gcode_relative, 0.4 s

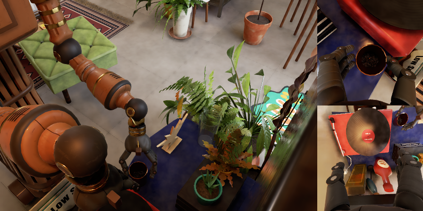R 682 -100 379, 0 0 -100, 0 100 0, 126, tips 0 -75 145, 23 74 147, 0 74 147, -23 74 147. L 567 113 68, 36 -44 -82, -77 -64 1, 73, tips 0 45 145, 23 -46 146, 0 -46 146, -23 -46 147. Camera 900 -189 956, -40 51 -76, 79 62 0

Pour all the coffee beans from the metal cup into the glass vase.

T2 G91 G1 X1.8 Y-1.4 Z-14.3 A0.0 B0.0 C0.0 S79.6
T2 M100 (thumb) 0.0 0.3 0.3
T2 M100 (index) 0.0 0.3 0.8
T2 M100 (middle) 0.0 0.3 0.8
T2 M100 (ring) 0.0 -0.7 0.0
